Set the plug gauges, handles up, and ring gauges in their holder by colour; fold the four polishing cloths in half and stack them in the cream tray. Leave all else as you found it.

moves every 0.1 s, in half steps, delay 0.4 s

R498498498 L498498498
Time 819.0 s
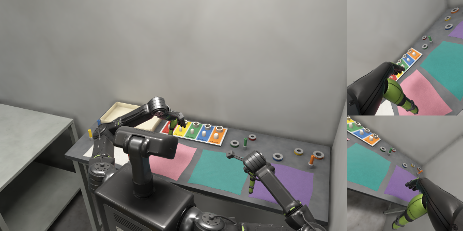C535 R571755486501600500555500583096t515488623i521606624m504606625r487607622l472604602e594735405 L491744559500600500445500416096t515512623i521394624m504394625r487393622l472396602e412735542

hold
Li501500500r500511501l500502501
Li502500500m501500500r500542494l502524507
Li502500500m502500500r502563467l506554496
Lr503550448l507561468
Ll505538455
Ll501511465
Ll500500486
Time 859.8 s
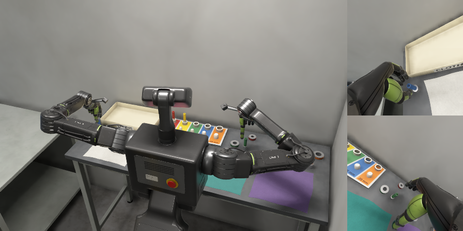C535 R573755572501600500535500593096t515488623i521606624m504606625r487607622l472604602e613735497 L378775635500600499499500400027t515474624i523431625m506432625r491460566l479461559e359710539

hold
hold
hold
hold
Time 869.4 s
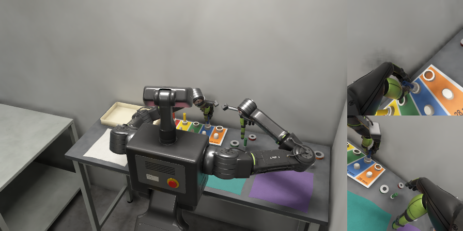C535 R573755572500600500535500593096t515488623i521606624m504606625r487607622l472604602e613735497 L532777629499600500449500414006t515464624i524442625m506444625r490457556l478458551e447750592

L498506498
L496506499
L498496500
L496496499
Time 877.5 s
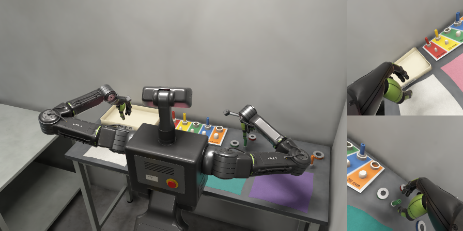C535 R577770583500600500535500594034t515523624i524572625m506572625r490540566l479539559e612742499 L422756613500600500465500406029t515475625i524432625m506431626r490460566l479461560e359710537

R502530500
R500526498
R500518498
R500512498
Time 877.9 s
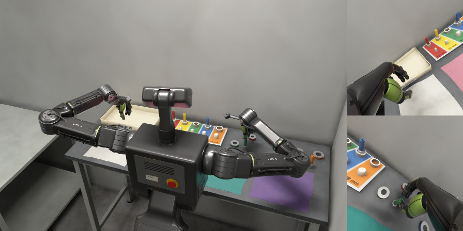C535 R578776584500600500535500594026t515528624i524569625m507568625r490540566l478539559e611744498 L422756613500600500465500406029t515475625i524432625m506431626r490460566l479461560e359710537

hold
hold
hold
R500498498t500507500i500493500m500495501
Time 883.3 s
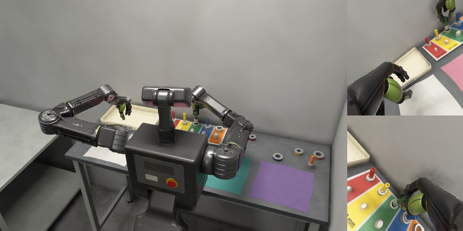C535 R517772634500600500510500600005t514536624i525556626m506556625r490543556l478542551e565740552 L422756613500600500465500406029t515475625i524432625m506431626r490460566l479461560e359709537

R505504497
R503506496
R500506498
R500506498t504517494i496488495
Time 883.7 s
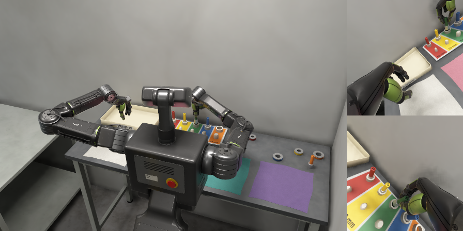C535 R517772634500600500510500600005t514536624i525556626m506556625r490543556l478542551e565740552 L422756613500600500465500406029t515475625i524432625m506431626r490460566l479461560e359709537

R501506496
R501506496
R503506496
R502504498
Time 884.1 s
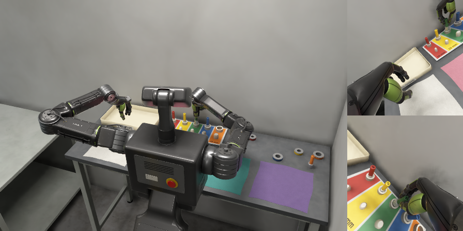C535 R518774634500600500510500600005t514536624i525556626m506556625r490543556l478542551e565741552 L422756613500600500465500406029t515475625i524432625m506431626r490460566l479461560e359709537

R502504498
R500506498
R501506496
R501504496
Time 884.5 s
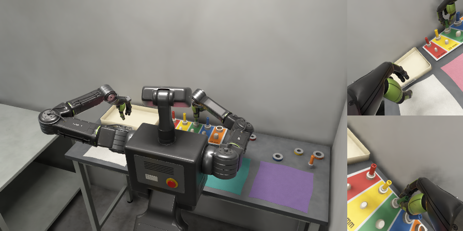C535 R518776634500600500510500600005t514536624i524557626m506556625r490543556l478542551e565742551 L422756613500600500465500406029t515475625i524432625m506431626r490460566l479461560e359709537

R502504498
R502506498
R500498498
hold
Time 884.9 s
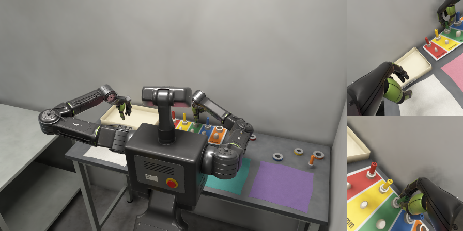C535 R517778634500600500510500600005t514536624i524557626m506556625r490543556l478542551e565743551 L422756613500600500465500406029t515475625i524432625m506431626r490460566l479461560e359709537

hold
hold
hold
R503498496
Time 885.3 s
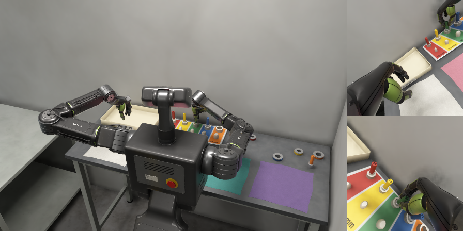C535 R517778634500600500510500600005t514536624i524557626m506556625r490543556l478542551e565743551 L422756613500600500465500406029t515475625i524432625m506431626r490460566l479461560e359710537

Rt503515495i498489496m500496498
Rt501506498i499495498m500498499
Rt500499500i500501500m500501500
Rt500497500i499503500m500503500
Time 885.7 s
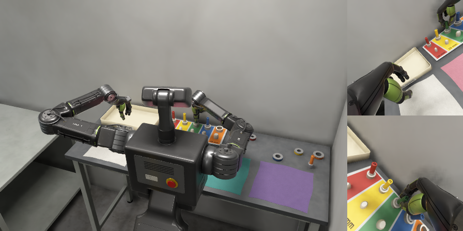C535 R518778634500600500510500600005t514536624i524557626m506556625r490543556l478542551e565743551 L422756613500600500465500406029t515475625i524432625m506431626r490460566l479461560e359710537

Rt500496500i500505500m500505500
Rt501490499i500512499m500512500r500498504l500499503
Ri500510499m500510500
Rt501495500i500506500m500506500r500498507l501498506
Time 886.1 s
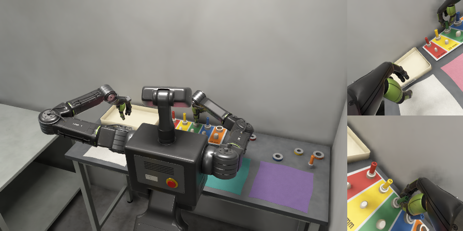C535 R518778634500600500510500600009t514534625i524559626m506557625r490543556l478542551e565743551 L422756613500600500465500406029t515475625i524432625m506431626r490460566l479461560e359710537

Ri500501500r500500504l501500504
Rr500500504l500500503
Ri500499500l500500502
Rr500500502
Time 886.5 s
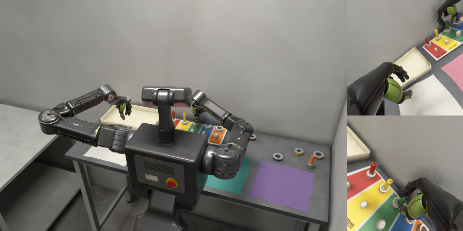C535 R518778634500600500510500600029t515525624i524569625m506568625r490541560l478540554e565743551 L422756613500600500465500406029t515475625i524432625m506431626r490460566l479461560e359709537

Rr500500502
Rl501500501
R500488498r500499501
R500476498
R500460498l500499501
R501450496
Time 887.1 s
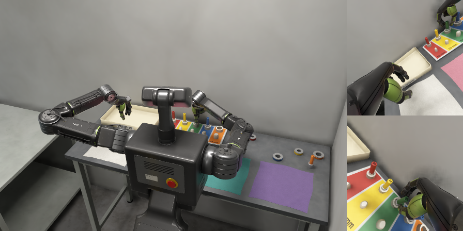C535 R518778634500600500510500600028t515525624i524568625m506568625r490541565l478540558e565743551 L422756613500600500465500406029t515475625i524432625m506431626r490460566l479461560e359709537

R508444491
R518444487500502500500
R539458474500506500500
R558476459500510500500
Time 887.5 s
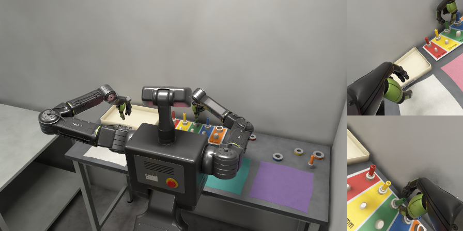C535 R518774634500600500510500600028t515525624i524568625m506568625r490540566l479539559e565740552 L422756613500600500465500406029t515475625i524432625m506431626r490460566l479461560e359709537

R571488451500512500500e558512467
R576496446498512500500
R576500446498512502500
R576498446500512500500t500496500i500504500m500504500
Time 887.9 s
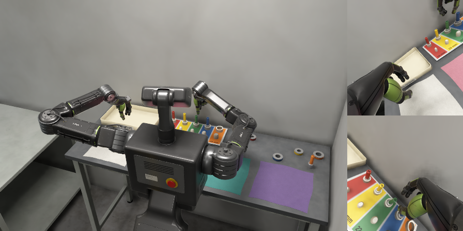C535 R523763630500600501513499599028t515525624i524568625m506568625r490540566l478539560e573735549 L422756613500600500465500406029t515475625i524432625m506431626r490460566l479461560e359709537

R578498444498512500500i500505500m500505500
R578498444498512500500i500504500
R578498446500512500500e550510445
R576500446500512500500
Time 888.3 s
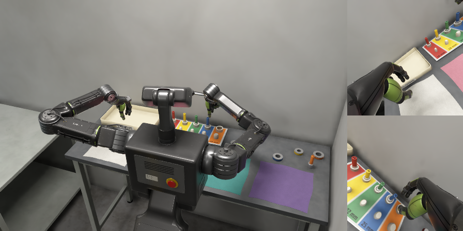C535 R540762619500600501522499598028t515525624i524568625m506569625r490540566l478539560e587737540 L422756613500600500465500406029t515475625i524432625m506431626r490460566l479461560e359709537

R576500444498512500500
R578498444498512500500
R578498446500512500500
R578498446500512500500
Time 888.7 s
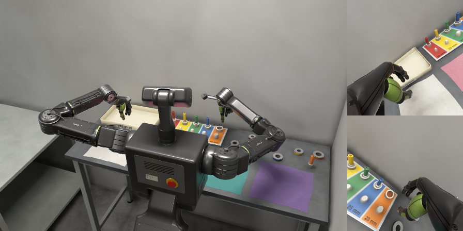C535 R556762607500600501531499595037t515521624i524573625m506573625r490540566l478539560e599739527 L422756613500600500465500406029t515475625i524432625m506431626r490460566l479461560e359710537

R578498446498512500500
R580498446498512500500
R580500448500510500500
R580500448500508500500
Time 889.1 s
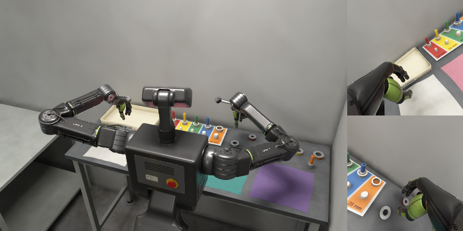C535 R573762595500600501540499592037t515521624i524573625m506573625r490540566l478539560e608738512 L422756613500600500465500406029t515475625i524432625m506431626r490460566l479461560e359710537

R580500448500508500500
R580500448500510500500
R580500448500510500500
R579500450500508500500
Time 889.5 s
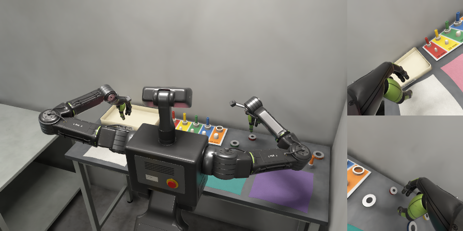C535 R588762586500600500546500589037t515521624i524573625m506573625r490540566l478539560e613737499 L422756613500600500465500406029t515475625i524432625m506431626r490460566l479461560e359710537

R579498450500508500500
R579500450500510500500
R579500450500510500500
R579500450500508500500
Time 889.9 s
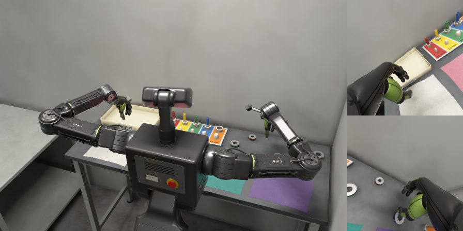C535 R605763575500600500552500585037t515521624i524573625m506573625r490540566l478539560e616733483 L423756613500600500465500406029t515475625i524432625m506431626r490460566l479461560e359710537

R580498448500508500500
R577500450500510498500
R573502453500510498500
R568504457500508500500
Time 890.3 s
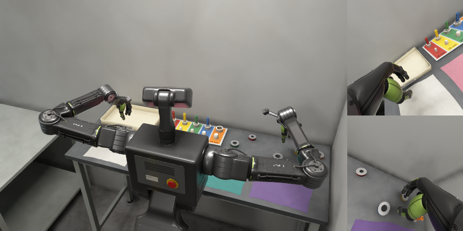C535 R623763564500600500558500582037t515521624i524573625m506573625r490540566l478539560e615729469 L423756613500600500465500406029t515475625i524432625m506431626r490460566l479461560e359710537

R555512465
R539522474500502500500
R525526482
R516522488
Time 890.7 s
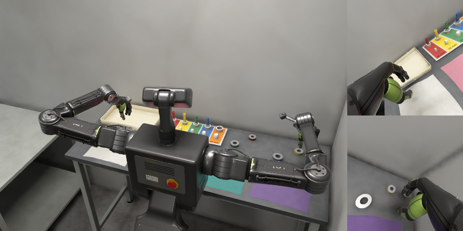C535 R640763553500600500563500577037t515521624i524573625m506573625r490540566l478539560e614725459 L423756613500600500465500406029t515475625i524432625m506431626r490460566l479461560e359710537

R509514493
hold
hold
hold
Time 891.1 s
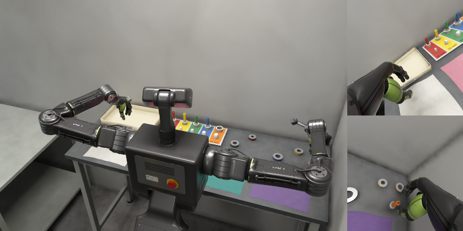C535 R649768547499600500565500576037t515521624i524573625m506573625r490540566l478539560e613723456 L423756613500600500465500406029t515475625i524432625m506431626r490460566l479461560e359710537

hold
hold
R497498504
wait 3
R498502500t500502500i500499500
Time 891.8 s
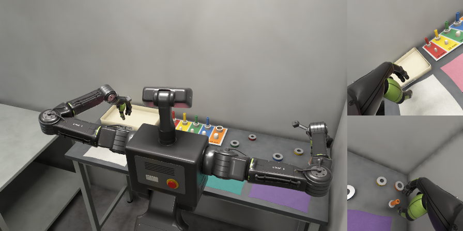C535 R651770547500600500565500576037t515521624i524573625m506573625r490540566l478539560e613723455 L423756613500600500465500406029t515475625i524432625m506431626r490460566l479461560e359710537

R498508502t500507499i500497500m500498500r500500499l501500499
R497516504t500502500m500497500r501500500l501500500
R497522504498502498500t500505500r500500499
R498530502t500498500r500500501
R498534502500500500500
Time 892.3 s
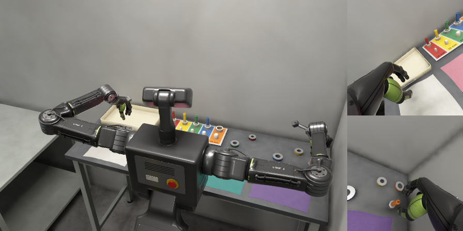C535 R650770547500600500565500576036t515522624i524573625m506573625r490540566l478539560e613723456 L423756613500600500465500406029t515475625i524432625m506431626r490460566l479461560e359710537

R498530500
R498524500
R500518500
R500512500
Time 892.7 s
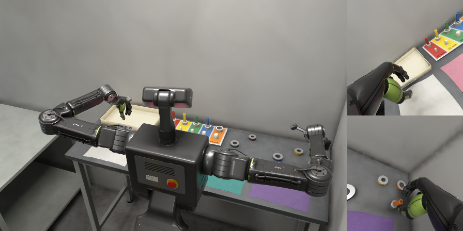C535 R650776548500600500566500576030t515525624i524570625m506570625r490540566l479539560e613724456 L423756613500600500465500406029t515475625i524432625m506431626r490460566l479461560e359710537

hold
hold
hold
Rt500504500i500495500m500496500
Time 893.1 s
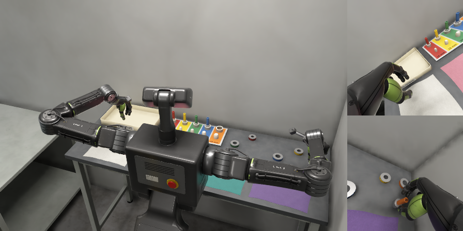C535 R650781548500600500565500576032t515523624i524570625m506570625r490540566l479539560e613724457 L423756613500600500465500406029t515475625i524432625m506431626r490460566l479461560e359710537

hold
Ri500495500m500496500
Rt500503500i500495500m500496500
Rt500503500i500495500m500496500
Ri500495500m500496500
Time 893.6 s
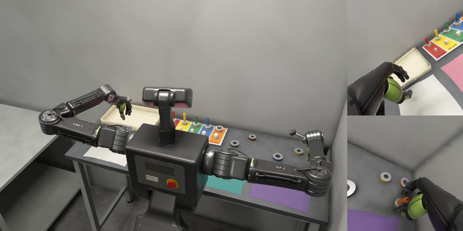C535 R650782548500600500565500576030t515524624i524569625m506570625r490540566l479539560e613724457 L423756613500600500465500406029t515475625i524432625m506431626r490460566l479461560e359710537

Rt500503500i500495500m500496500
Rt500503500i500495500m500496500
Rt500503500i500494500m500496500
Rt500503500i500494500m500496500
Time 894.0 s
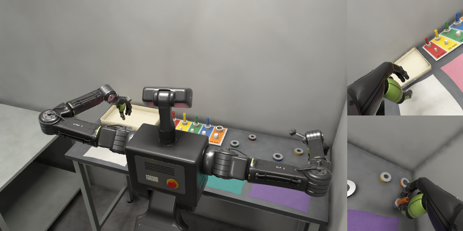C535 R650782548500600500565500576019t515529624i524562625m506564625r490540566l479539560e613724457 L423756613500600500465500406029t515475625i524432625m506431626r490460566l479461560e359710537

Rt500501500i500494499m500496500
Rt500499500i499499499m500495500
Rt500504499i499497499m500499499
Rt501512497i498495498m500498498r500500498l500501498
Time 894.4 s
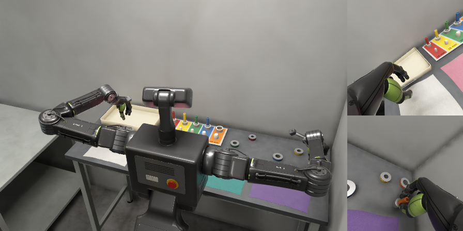C535 R650782548500600500565500576011t515532624i524556626m506559625r490540566l479539560e613724457 L423756613500600500465500406029t515475625i524432625m506431626r490460566l479461560e359710537

Rt501515496i498493498m500497498r500500497l500500497
Rt501512497r500500497
Ri498493498m500495498r500500497l501500497
Rm500494497r500500497
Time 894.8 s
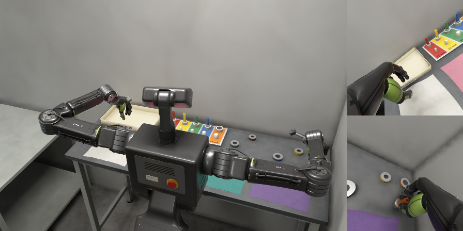C535 R650782548500600500565500576008t515531624i524553626m506556625r490540566l479539560e613724457 L423756613500600500465500406029t515475625i524432625m506431626r490460566l479461560e359710537

Rr500500497l501501498
Rr500500497l500500498
hold
Rr500501497l500500498
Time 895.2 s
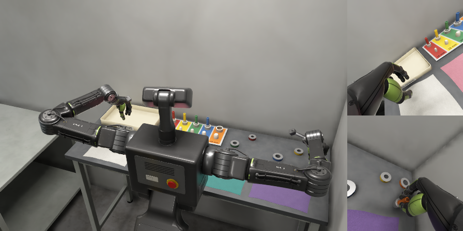C535 R650782548500600500565500576006t515534624i524553626m506557625r490540563l479539557e613724457 L423756613500600500465500406029t515475625i524432625m506431626r490460566l479461560e359710537

hold
R502500498
Rt502512496r499501499l500501499
hold
Rt502513496r500501499l500501499
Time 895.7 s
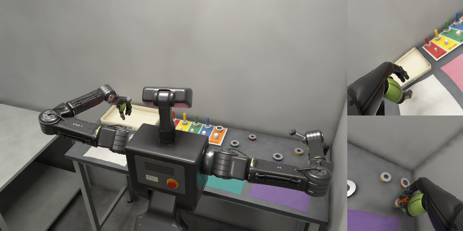C535 R650782548500600500565500576006t515533624i524553626m507557625r490541558l479540553e613724457 L423756613500600500465500406029t515475625i524432625m506431626r490460566l479461560e359710537

Ri499493497r500501499l500501499
R500498500m499494497
R500488500t502514495i498492497m499493497r500501499
R500474500i498493497
R498458500t501511497i498495498m500495498
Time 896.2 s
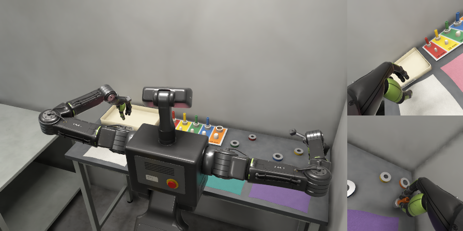C535 R650782548500600500565500576006t515533624i524553626m507557625r490542557l478541551e613724457 L422756613500600500465500406029t515475625i524432625m506431626r490460566l479461560e359710537

R496448501m500494497
R487444508500498500500t501512497i498494498m500493497
R475448516500496500500t502514495i498493497
R454464531500492500500t502516494i498492497m499492496
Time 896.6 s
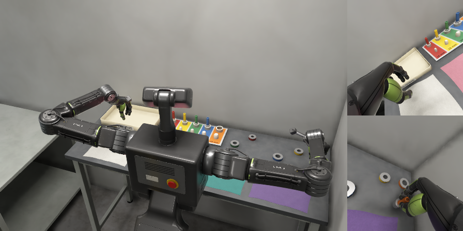C535 R650779548500600500565500576005t515534624i524552626m506557625r490543556l478541551e613724456 L423756613500600500465500406029t515475625i524432625m506431626r490460566l479461560e359710537

R436480544500488500500
R427490551500488500500t502515495
R422494552500488500500m500491496
R420496552500486500500
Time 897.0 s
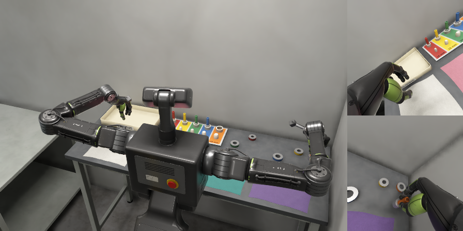C535 R647769549500600500564500577005t515534624i524552626m506557625r490543556l478541551e613724457 L423756613500600500465500406029t515475625i524432625m506431626r490460566l479461560e359710537

R422496552500486500500e507518544
R423496550500486502500
R423494550500486502500
R421496550500486500500
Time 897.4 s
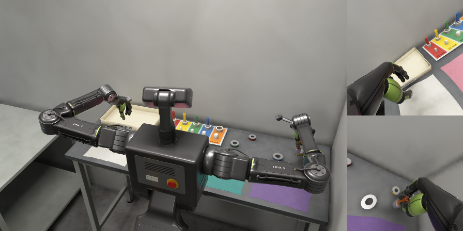C535 R632766559501600500557500582004t515535624i524552626m505557625r490543556l478541551e615728464 L423756613500600500465500406029t515475625i524432625m506431626r490460566l479461560e359710537

R420494552502486500500
R423496550502486500500
R423496550500488500500
R422496552500488500500
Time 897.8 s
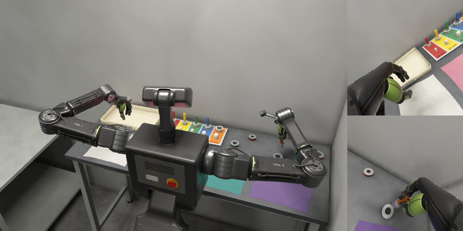C535 R616766570500600499548500588004t515535624i524552626m506557625r490543556l478541551e616732475 L423756613500600500465500406029t515475625i524432625m506431626r490460566l479461560e359709537

R424496552500490500500
R426496555500490500500
R428498555500492500500
R428500557502494500500
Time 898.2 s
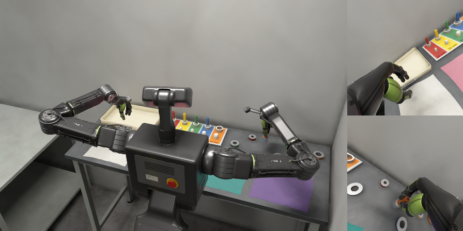C535 R598765582500600500539500592004t515535624i524552626m506557625r490543556l478541551e615737490 L423756613500600500465500406029t515475625i524432625m506431626r490460566l479461560e359709537

R428500557502494500500
R430498557500492500500
R430498555500492500500
R430498555502494500500
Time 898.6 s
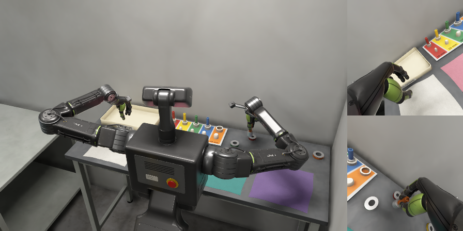C535 R580765596500600500532500595004t515535624i524552626m506557625r490543556l478541551e608740511 L422756613500600500465500406029t515475625i524432625m506431626r490460566l479461560e359709537

R430498555502494500500
R435498552502494500500
R440502545500494500500
R458512532
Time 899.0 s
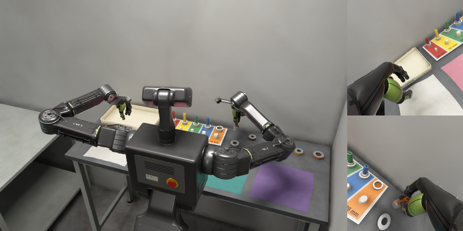C535 R566765607500600500527500596004t515535624i524552626m506557625r490543556l478541551e601741523 L422756613500600500465500406029t515475625i524432625m506431626r490460566l479461560e359709537

R479520517502498500500
R493526503
R498524498
hold
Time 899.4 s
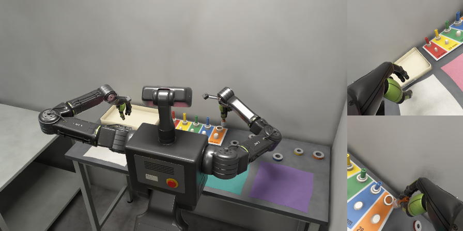C535 R550766620500600499523500597004t515535624i524552626m506557625r490543556l478541551e589740537 L422756613500600500465500406029t515475625i524432625m506431626r490460566l479461560e359709537

R500502498
hold
hold
hold
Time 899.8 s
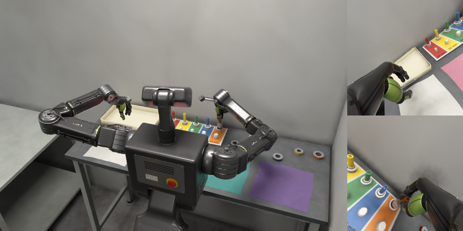C535 R549772622500600500522500598004t515535624i524552626m506557625r490543556l478541551e588742537 L422756613500600500465500406029t515475625i524432625m506431626r490460566l479461560e359709537

hold
R503496496t501514495m500490495
R503496494
hold
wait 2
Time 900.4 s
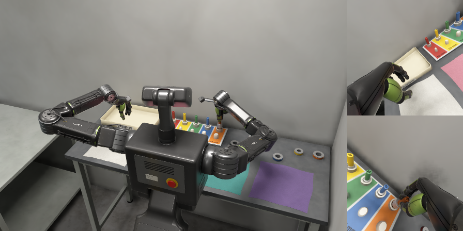C535 R549772622500600500522500598004t515535624i524552626m506557625r490543556l478541551e588742537 L422756613500600500465500406029t515475625i524432625m506431626r490460566l479461560e359709537

R500498498502500498500
R499500496507500497500
R497502493507500497500
R499504496
R502504498
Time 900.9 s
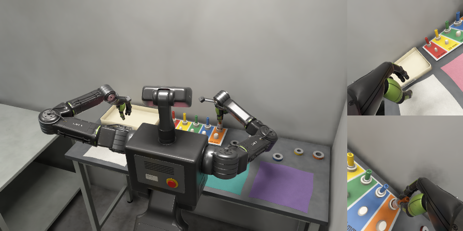C535 R549772621500600500522500598005t515534624i524552626m506557625r490543556l478541551e588742537 L422756613500600500465500406029t515475625i524432625m506431626r490460566l479461560e359709537

R502504498
R503504496
R501504496
R500504498
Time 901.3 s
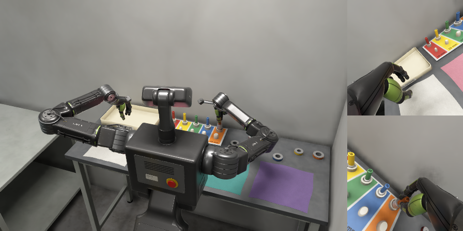C535 R548773621502600504522496597005t515534624i524552626m506557625r490543556l478541551e589743536 L422756613500600500465500406029t515475625i524432625m506431626r490460566l479461560e359709537

R500504498
R501504496
R501502496
R502502498
